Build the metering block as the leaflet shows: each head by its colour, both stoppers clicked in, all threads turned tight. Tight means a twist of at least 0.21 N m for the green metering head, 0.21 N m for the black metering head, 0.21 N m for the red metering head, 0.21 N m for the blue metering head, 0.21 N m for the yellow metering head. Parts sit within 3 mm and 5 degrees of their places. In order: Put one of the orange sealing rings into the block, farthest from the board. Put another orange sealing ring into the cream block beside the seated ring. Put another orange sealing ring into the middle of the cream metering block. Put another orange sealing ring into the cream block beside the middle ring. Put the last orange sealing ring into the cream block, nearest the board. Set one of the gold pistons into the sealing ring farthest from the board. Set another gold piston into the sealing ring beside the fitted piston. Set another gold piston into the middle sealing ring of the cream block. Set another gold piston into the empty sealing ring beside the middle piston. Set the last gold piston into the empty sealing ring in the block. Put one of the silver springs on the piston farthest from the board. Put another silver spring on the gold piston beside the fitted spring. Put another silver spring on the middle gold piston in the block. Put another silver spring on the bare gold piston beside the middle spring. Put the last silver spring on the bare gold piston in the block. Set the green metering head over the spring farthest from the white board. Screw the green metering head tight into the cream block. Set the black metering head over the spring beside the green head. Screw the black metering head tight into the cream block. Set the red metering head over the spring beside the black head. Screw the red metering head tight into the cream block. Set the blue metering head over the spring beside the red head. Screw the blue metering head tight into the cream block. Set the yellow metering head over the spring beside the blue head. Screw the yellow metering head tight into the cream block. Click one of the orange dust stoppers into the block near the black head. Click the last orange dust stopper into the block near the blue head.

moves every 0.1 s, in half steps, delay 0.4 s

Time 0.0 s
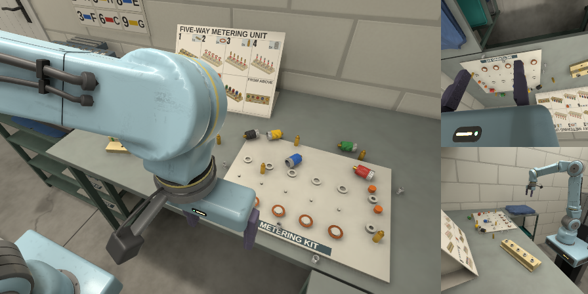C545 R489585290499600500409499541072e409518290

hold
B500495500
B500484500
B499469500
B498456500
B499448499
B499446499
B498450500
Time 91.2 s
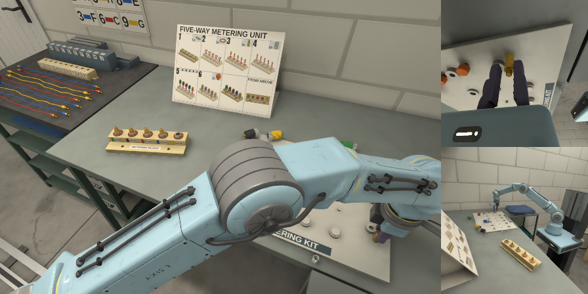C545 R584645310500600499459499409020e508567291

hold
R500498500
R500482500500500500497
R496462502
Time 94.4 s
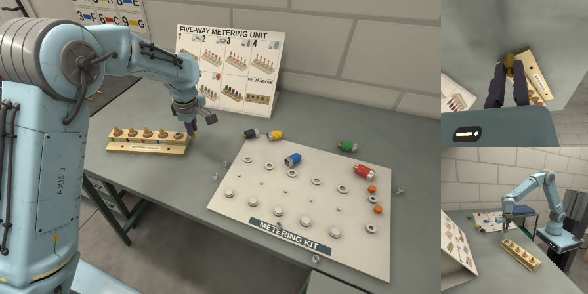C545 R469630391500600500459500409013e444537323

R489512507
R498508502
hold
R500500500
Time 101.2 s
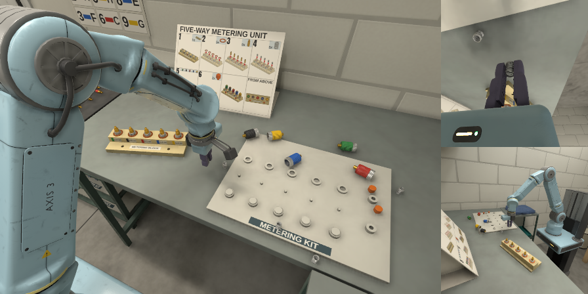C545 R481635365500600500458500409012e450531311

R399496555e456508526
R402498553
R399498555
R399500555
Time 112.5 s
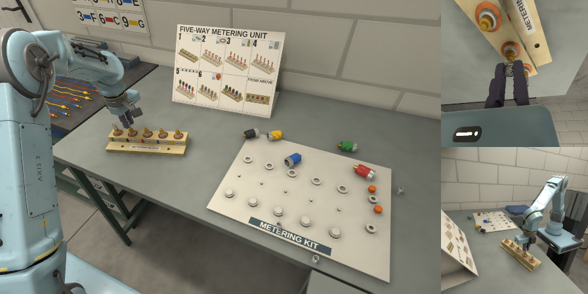C545 R416634404500600500459500409012e419543333

R500504500
hold
hold
R500500500
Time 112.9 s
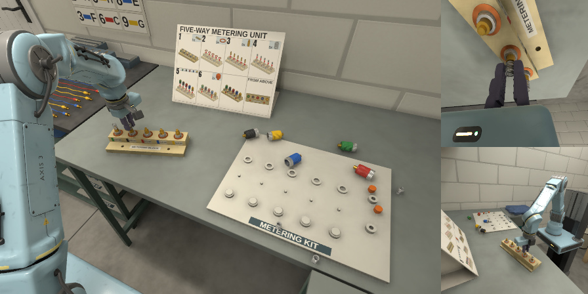C545 R416636404500600499459499409012e419544334

hold
R500500500500500500507
hold
hold
hold
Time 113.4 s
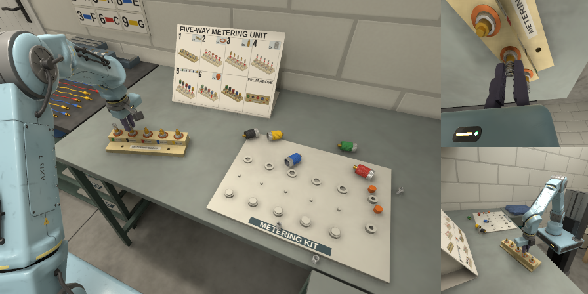C545 R416637404500600499459499409012e419544334

hold
R500498498
R500492496
R505482493
R515476487
R538482471
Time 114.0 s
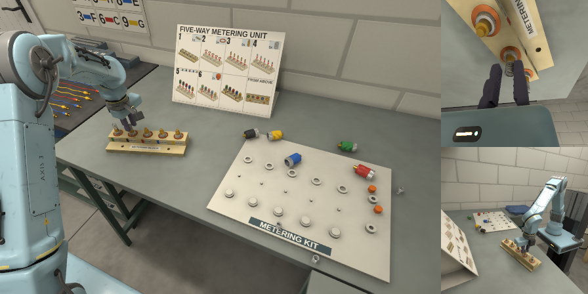C545 R416637404500600499459499409020e419544334

R560492454
R579496439502500500500
R588498430
R592498427
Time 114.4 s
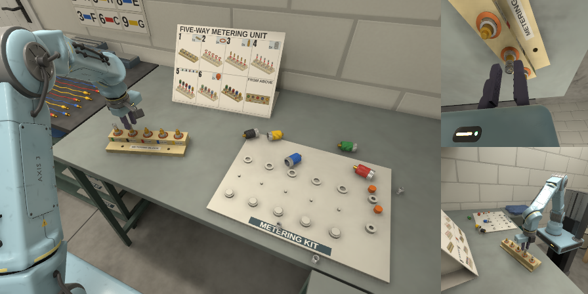C545 R418633402500600499459499409020e420542332

R596500427e534472455
R596500425
R594500425
R596500425
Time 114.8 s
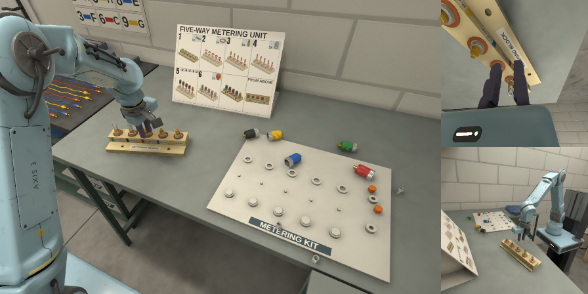C545 R436632388500600501459500409020e428534323

R594498427
R594498427500500498500
R596500427
R594502427
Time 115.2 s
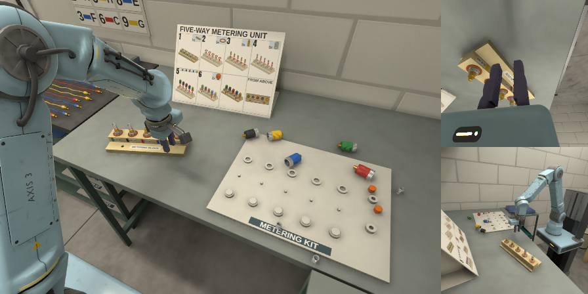C545 R457632372499600501459500409020e436529313

R596502425
R594502427
R596502427
R596502427498500500500
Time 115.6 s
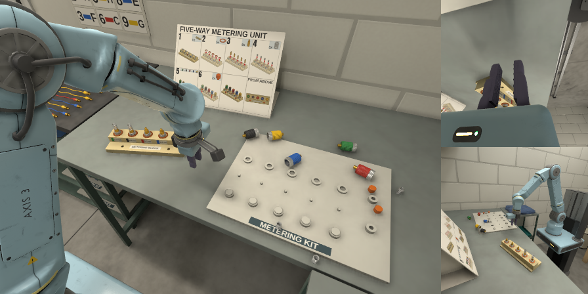C545 R478632356500600501459501409020e444526305

R594504427e541510486
R594508427
R592510429500500498500
R581514437
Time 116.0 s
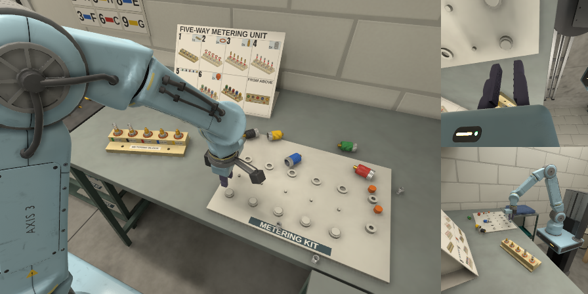C545 R500633340500600501459501409020e453526298

R566520448
R541530468
R521536484
R508526495
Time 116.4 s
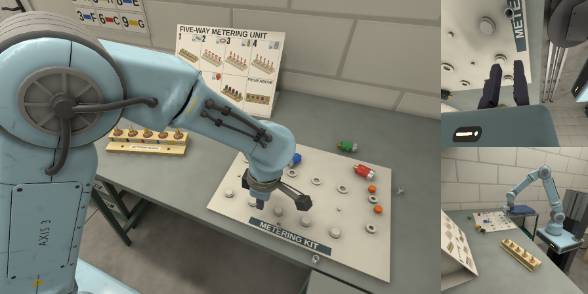C545 R520634324500600501459500409020e464529295

R502514498
hold
hold
hold
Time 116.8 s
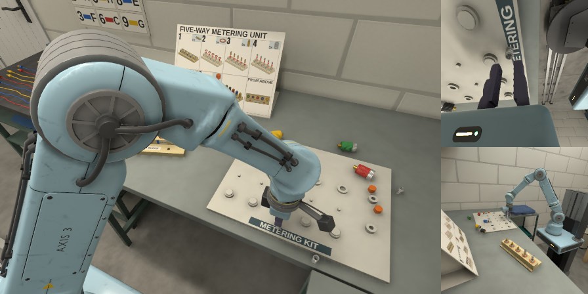C545 R528641318500600500459500409020e472533294

R500512502498500500500
R500524502496500500500
R500530502
R500528500
R502520500
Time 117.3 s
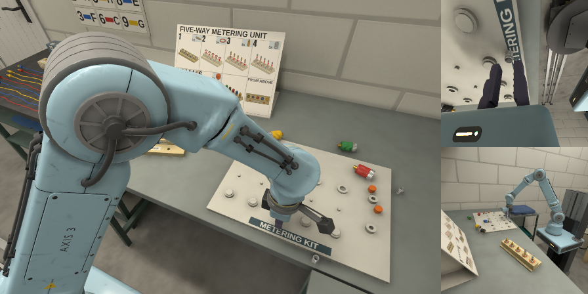C545 R528642318500600500459500409020e473534294

R500512502
R500504502
hold
hold
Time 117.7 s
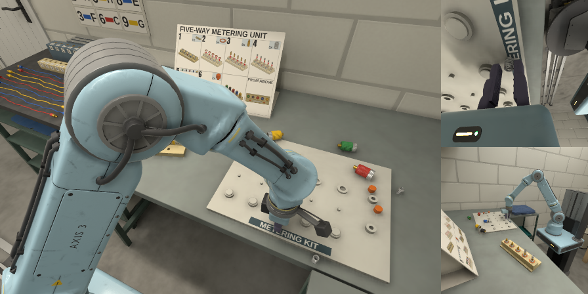C545 R528648318500600499459499409020e476537297

R500500500500500500491
hold
hold
hold
R500490500
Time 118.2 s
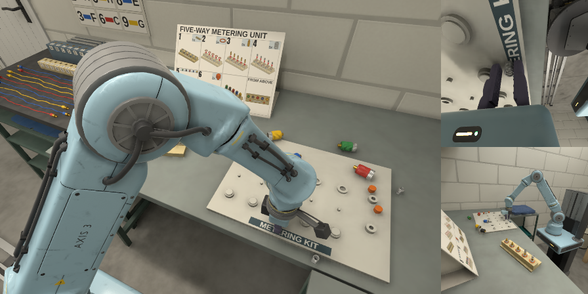C545 R528649319500600499459499409020e477537297

R500470500
R495450507
R483438514
R463438531
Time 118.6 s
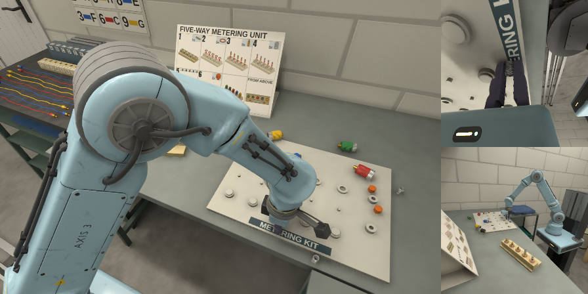C545 R528649319500600499459499409012e477537297

R439450554502500500500
R420466569e439476516
R412478574
R411486578
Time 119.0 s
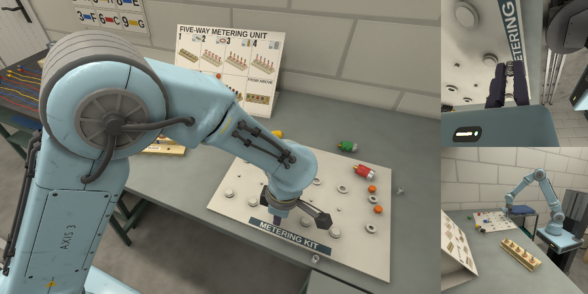C545 R527639320500600499459499409012e471533295

R410492576
R410494576
R412496576
R413498578502500502500
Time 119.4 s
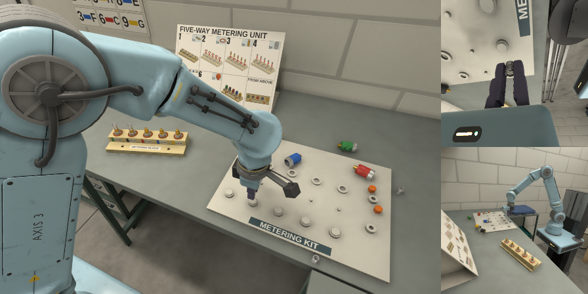C545 R510631334500600500459500409012e458527297

R411498578
R412500576
R410500576
R411500578
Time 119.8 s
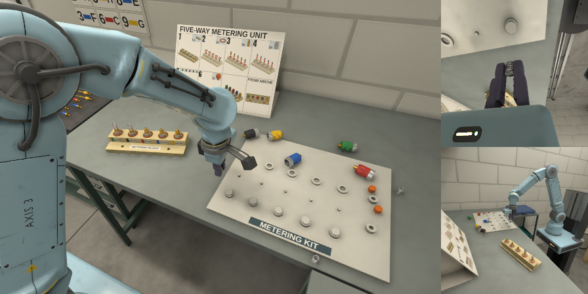C545 R491629350500600499459499409012e450526302

R411502578e462516544
R411502578e460520546
R411502578
R414502574
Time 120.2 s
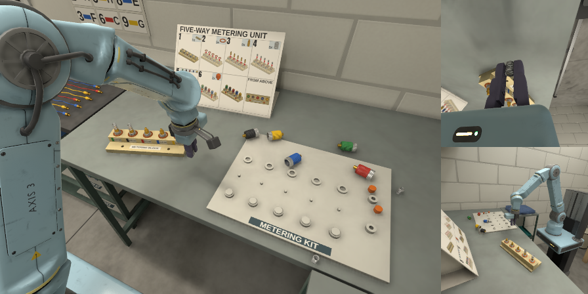C545 R471629367500600500459500409012e443528309

R416502572
R422502567
R433504558
R452506543
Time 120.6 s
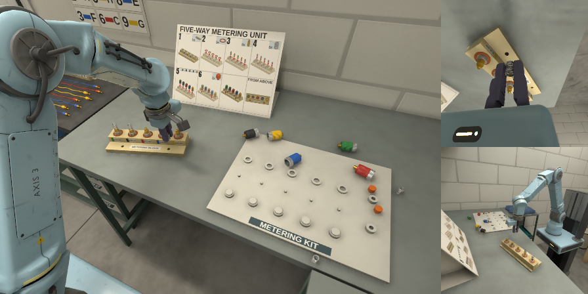C545 R451630385500600500459500409012e434532319

R468510527
R485512513
R494510505
R500506502
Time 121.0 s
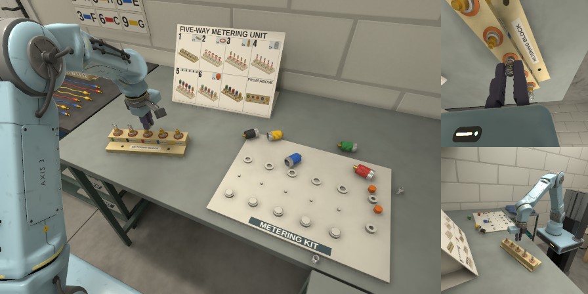C545 R434630399500600499459500409012e428538328

R500502500
hold
hold
hold
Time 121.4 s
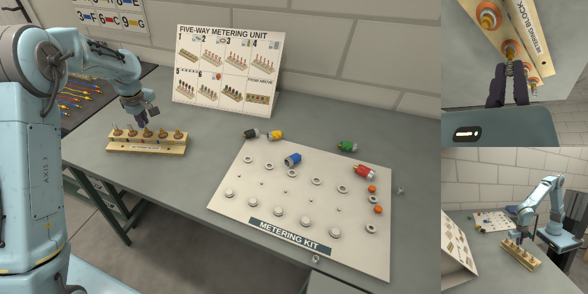C545 R429632403500600500459500409012e426541331

R502504500
R502510500
R500514502498500500500
R500514500
R500512500
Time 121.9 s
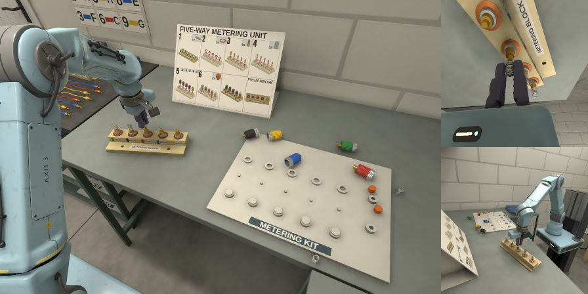C545 R429633403500600500459500409012e426541331

R500508500
R500506500
R500506500
hold
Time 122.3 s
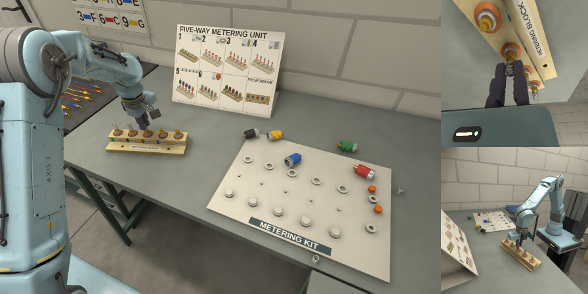C545 R429635403500600499459499409012e426542333

hold
hold
R500500500500500500507
hold
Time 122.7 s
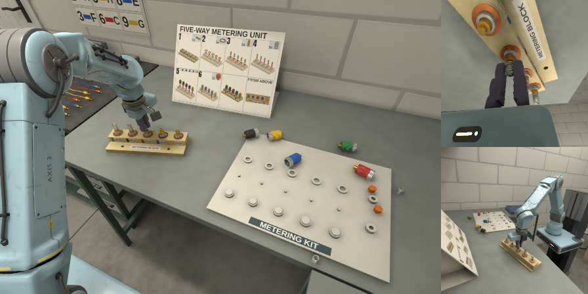C545 R429637403500600499459499409012e426543333

hold
hold
R500498500
R500496498
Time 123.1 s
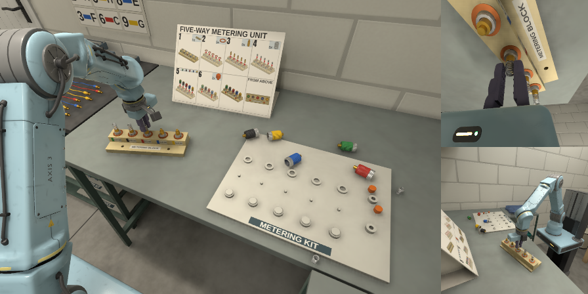C545 R429637403500600499459499409018e426543333

R500492496
R503482494500502500500
R511476489500506500500
R530482473502514500500
R548492457502520500500
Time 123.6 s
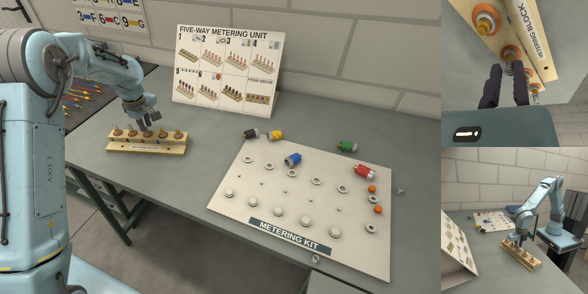C545 R429637403500600499459499409019e426543333

R563496444500526500500e515474465
R571498439500528500500e517474462
R574498435502528500500e520474460
R578498431502530500500
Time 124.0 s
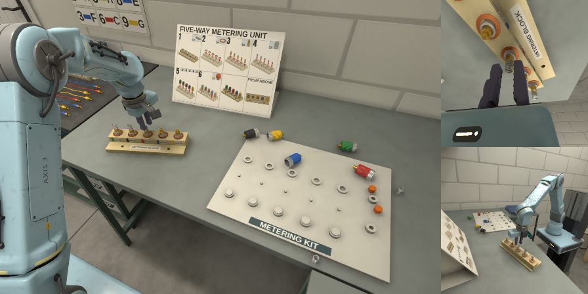C545 R432633400500600500454500411019e427539329

R576498431500530502500
R576500431500530500500
R578500431500530500500
R576498433498530500500
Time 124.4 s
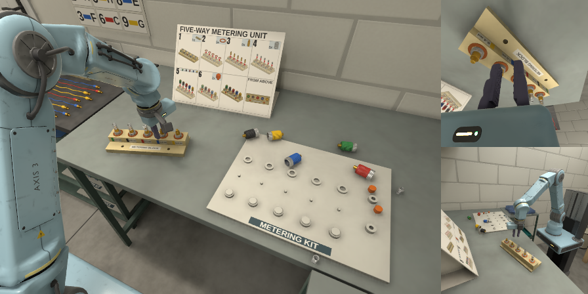C545 R448632387500600501437501423019e431534321

R580500431498530500500
R578500431500528500500
R578500431500530500500
R578500431500530500500
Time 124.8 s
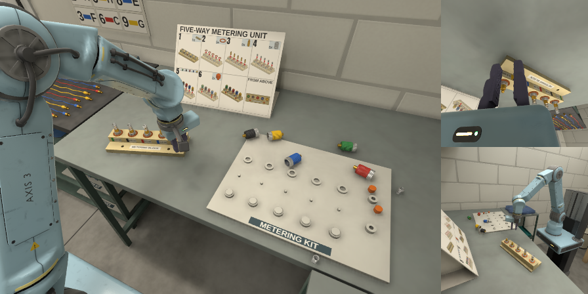C545 R464632372500600501421501439019e437529313

R578500431500530500500
R576500433500528500500
R578502431498530500500e528502494
R578502431498530500500
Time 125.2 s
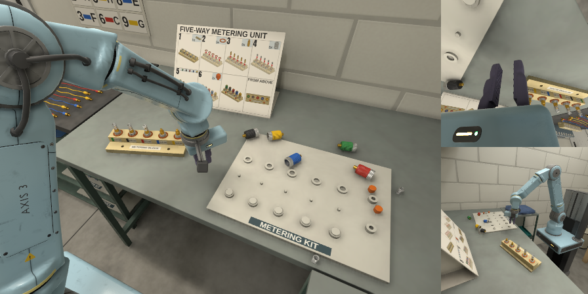C545 R482632357500600501409500459019e443527307

R578502433500530500500
R578502431500528500500
R576502431500528500500
R578504431500530498500
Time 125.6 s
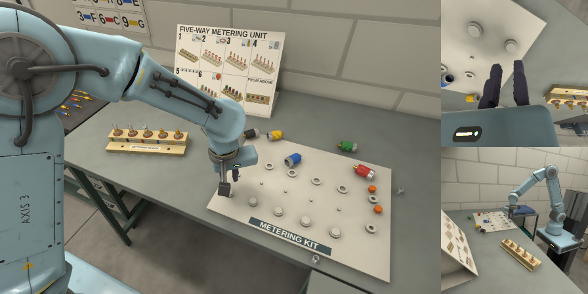C545 R497632343500600501403500478019e449527304

R578506431498530500500
R576508435500530500500
R574512435500530500500
R572516435500528500500
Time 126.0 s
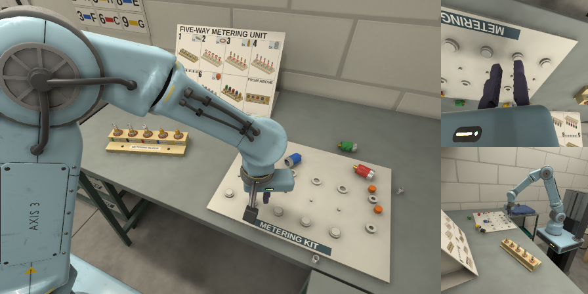C545 R517632326500600501400500503019e458529301

R563524444500526500500
R548534457500522498500e545532506
R528540475500512498500
R511538491500504500500
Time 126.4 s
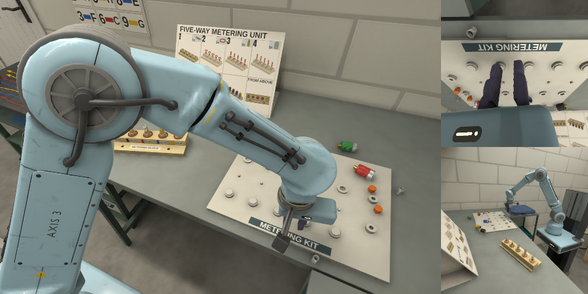C545 R534634312500600500403500526019e469534300

R502526496
R500514500
hold
hold
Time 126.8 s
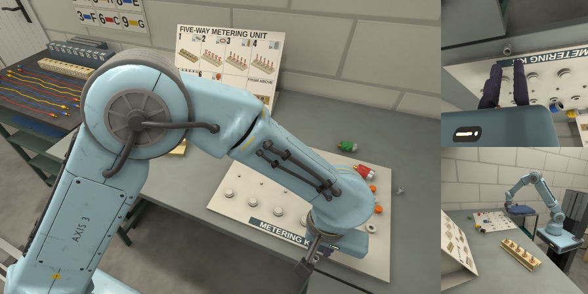C545 R545641302500600500409500541019e479540300

hold
R498510498498500498500
R496522496
R496528498
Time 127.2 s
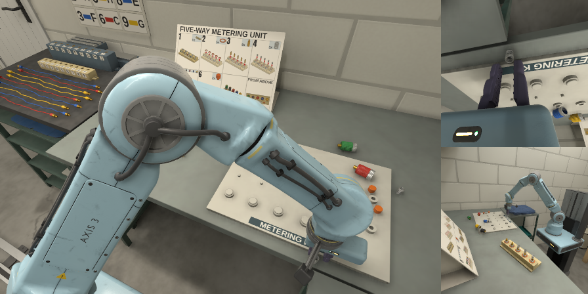C545 R545645302500600500409500541019e482542301

R498526498
R502518500
R504510500
hold
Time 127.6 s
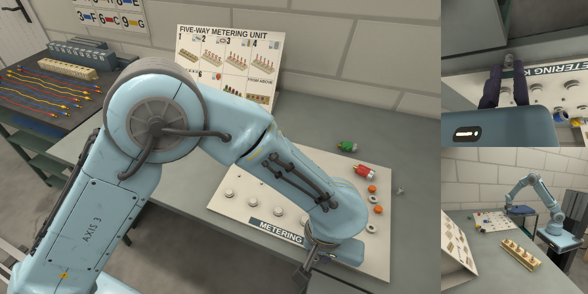C545 R544648301500600499409501541019e482542301

hold
hold
R500502502
R500504504
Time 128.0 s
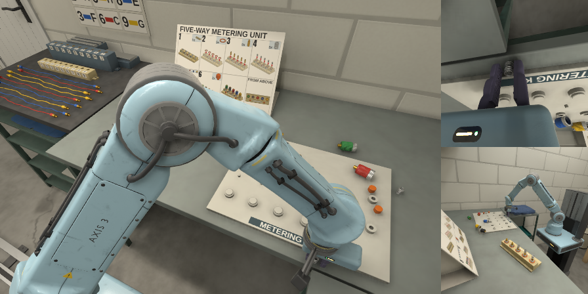C545 R545652301500600499409501541019e484544302

hold
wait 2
R500500500500502500491
hold
hold
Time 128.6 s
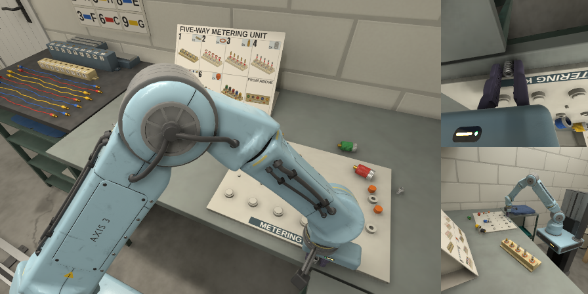C545 R545652302501600500409501541019e484545302

hold
R500490500
R500472500
R496448504
R489432511
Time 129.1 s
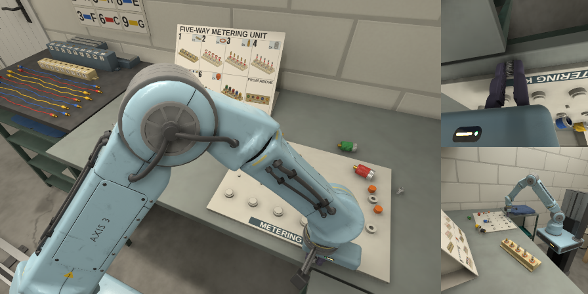C545 R545652302501600500409501542012e484545302

R473430531
R449440557
R429456577
R421470579e430474522
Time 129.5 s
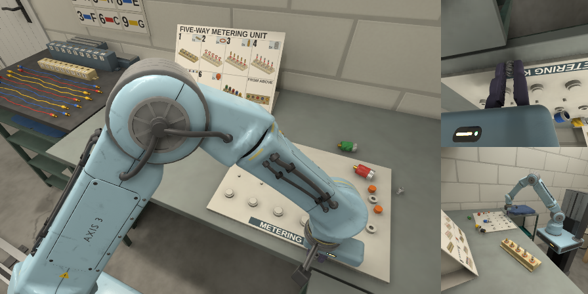C545 R545646302501600500409501542012e481542301

R417480584500498502500e432480524
R415488586
R415494584
R415494584
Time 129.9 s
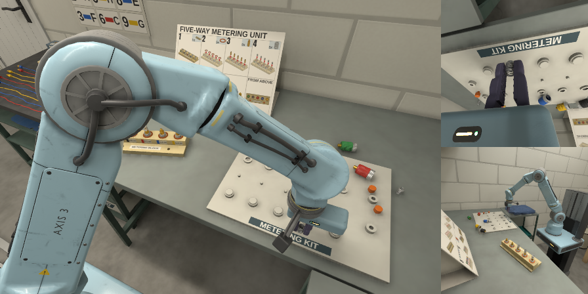C545 R534633313501600499409501542012e468534302

R415496586
R413498586
R415498584
R415498586502500502500
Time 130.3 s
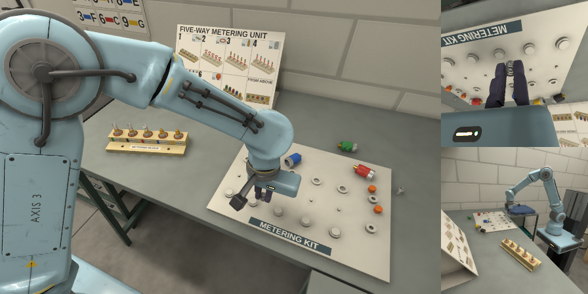C545 R515629332500600499409501541012e454530307

R415500586
R413502586e453512534
R413502586
R415502584
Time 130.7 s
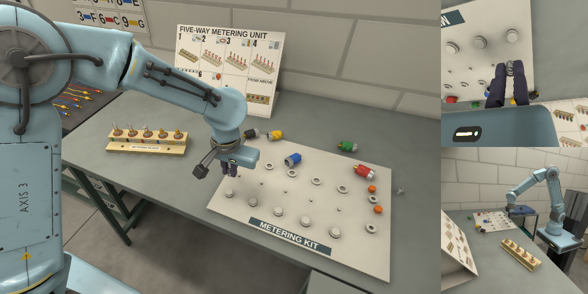C545 R496629350501600499409501541012e443529311

R417500584
R415502586
R415502586
R419502582
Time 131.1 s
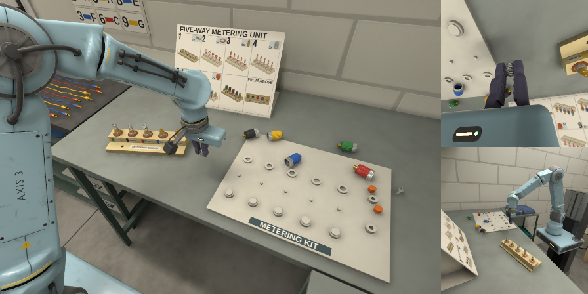C545 R477629369500600500409500541012e433531317

R424504575
R435504562
R452506546
R469510531
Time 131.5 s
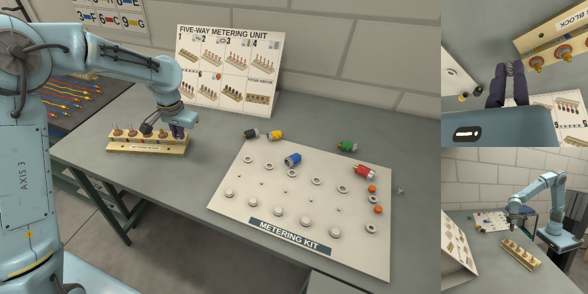C545 R458629387500600499409500541012e424536325

R486514517
R495510507
hold
R500502500
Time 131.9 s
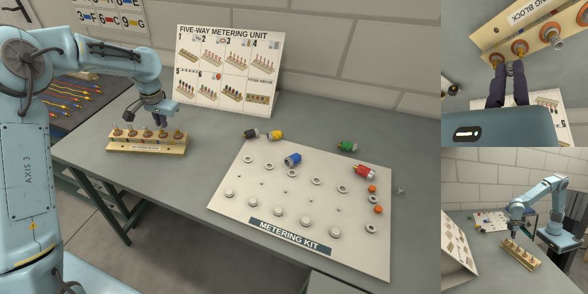C545 R444630401500600499409501541012e418542332

hold
hold
hold
R502506500502500500500
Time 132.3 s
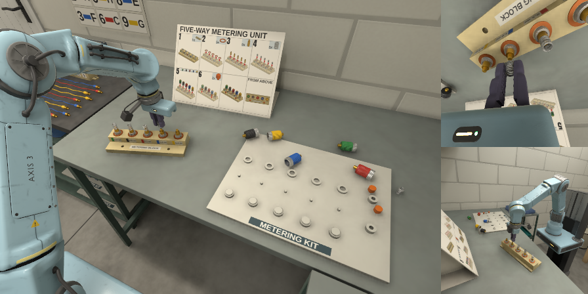C545 R442632403500600500409500541012e417544334

R502512498e492504503
R500516498e490506505
R498516500500500498500e497506506
R502512502e500504504
R502506500e500502504
R500504500
